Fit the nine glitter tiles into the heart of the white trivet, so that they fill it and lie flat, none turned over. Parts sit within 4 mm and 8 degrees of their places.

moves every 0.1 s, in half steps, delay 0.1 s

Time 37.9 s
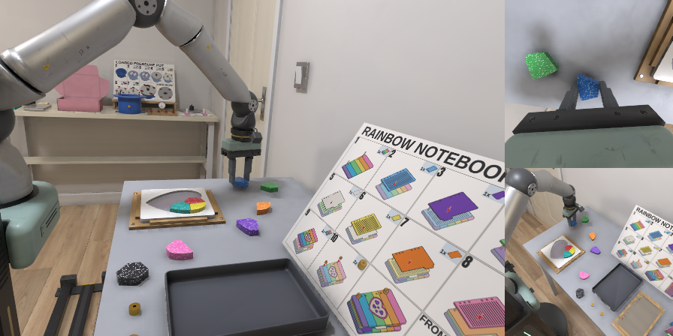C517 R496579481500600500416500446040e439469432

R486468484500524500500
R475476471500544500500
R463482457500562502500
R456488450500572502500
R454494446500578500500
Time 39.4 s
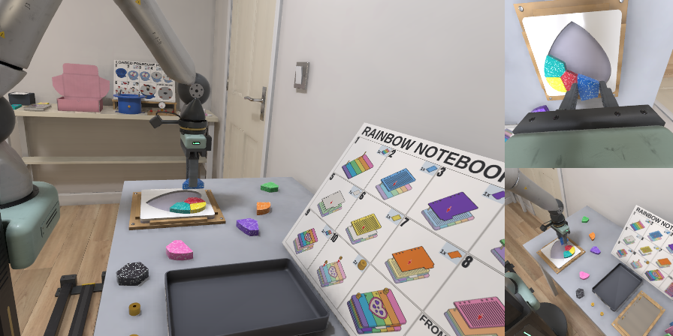C517 R464572442500600500482500598040e407444422

R456506448500576502500
R460506453500568502500
R472506466500550500500
R484506480500530500500
R493512491498514500500
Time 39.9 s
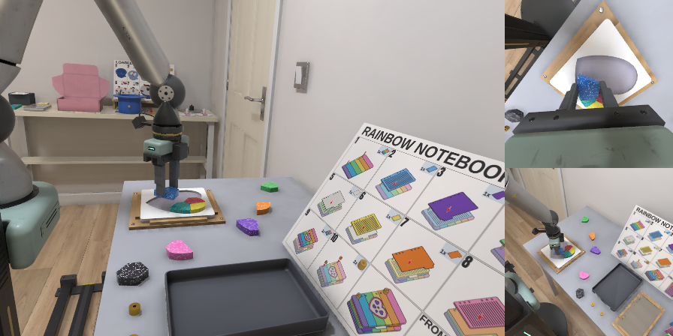C517 R454573430500600501542499591040e401441419

R498514498
R500510500
hold
hold
hold
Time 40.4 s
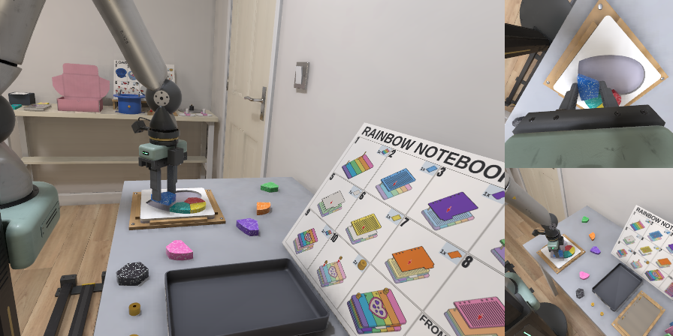C517 R453576429500600500545500589040e403442421

hold
R500502500
R500506500
R500510500
R500510500
R502510500
R502510500
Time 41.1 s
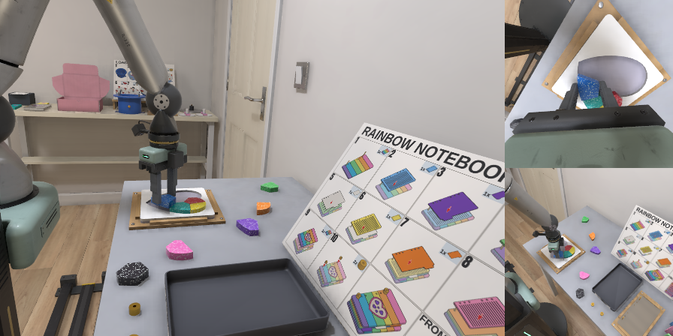C517 R453578429500600500545500589040e405443422

R502510500
R500508498
R499508496
R499506496
hold
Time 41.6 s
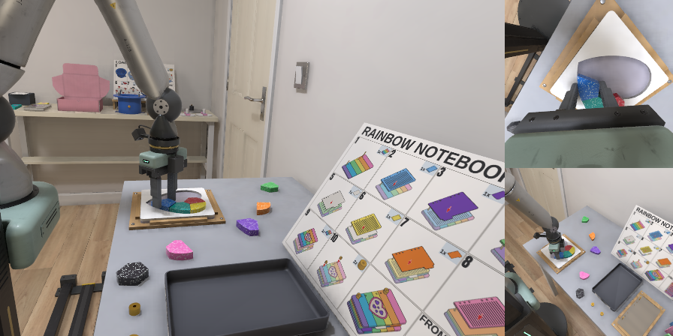C517 R453580428500600500545500589040e407444422

hold
R500500500500498500510
R500500500500498500505
hold
hold
hold
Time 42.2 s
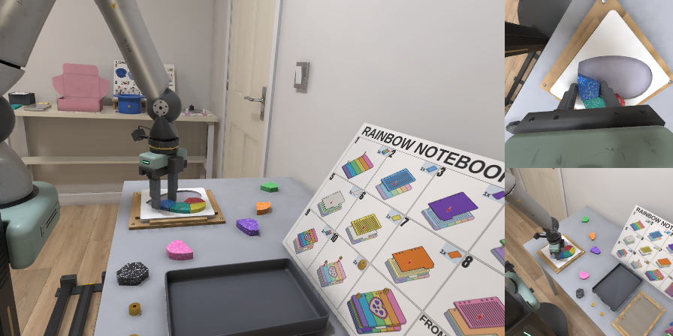C517 R453580428500600500544500590045e407444422

hold
R500494500
R500486500
R500476500
R502472500
R510478497500496500500
R525486495500490500510
